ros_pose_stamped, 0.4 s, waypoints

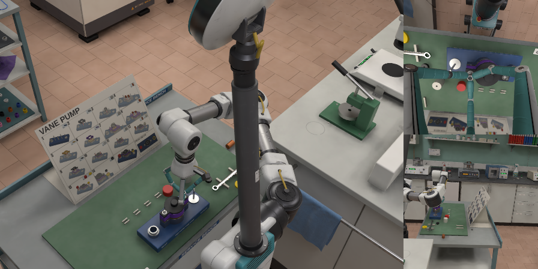R 367 -92 102, 0 0 -100, 39 92 0, 11, tips 0 -13 167, 9 5 167, -11 6 168. Camera -281 596 1375, 45 -53 -72, -73 -68 5
pose: {position: {x: 0.3670, y: -0.0922, z: 0.1015}, orientation: {x: -0.198, y: -0.980, z: -0.001, w: 0.001}}
gripper: {position: 0.0106}
thumb: {thumb_x: 0.0000, thumb_y: -0.0128, thumb_z: 0.1669}
index: {index_x: 0.0091, index_y: 0.0050, index_z: 0.1674}
middle: {middle_x: -0.0106, middle_y: 0.0057, middle_z: 0.1676}

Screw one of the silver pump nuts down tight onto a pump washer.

pose: {position: {x: 0.3670, y: -0.0912, z: 0.0937}, orientation: {x: -0.198, y: -0.980, z: -0.001, w: 0.001}}
gripper: {position: 0.0079}
thumb: {thumb_x: 0.0000, thumb_y: -0.0116, thumb_z: 0.1670}
index: {index_x: 0.0081, index_y: 0.0050, index_z: 0.1674}
middle: {middle_x: -0.0086, middle_y: 0.0057, middle_z: 0.1666}
